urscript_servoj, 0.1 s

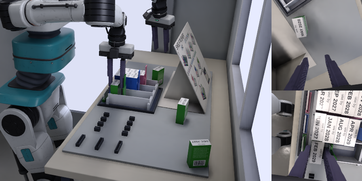R joints 100 18 -108 115 -88 72 9, 342 -28 92, 1 1 -100, 100 -7 1, 35. L joints 99 47 -97 101 83 -95 -62, 493 278 164, 10 22 -97, -90 44 1, 44. Torso joints 389. Base. Camera 584 -1228 632, -12 90 -42, 99 15 5
servoj([1.7482, 0.3075, -1.8864, 2.0079, -1.5329, 1.2588, 0.1645]) # right
rq_move(186) # right
servoj([1.7211, 0.8135, -1.7001, 1.7686, 1.4524, -1.6523, -1.0847]) # left
rq_move(168) # left
set_torso([0.389])
set_base([0.000, 0.000, 0.0000])

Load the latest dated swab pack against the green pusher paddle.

servoj([1.8246, 0.3608, -1.8185, 2.0097, -1.4255, 1.3252, 0.1333]) # right
rq_move(185) # right
servoj([1.7149, 0.7712, -1.6932, 1.7651, 1.4570, -1.6604, -1.0464]) # left
set_base([0.000, 0.000, 0.0001])
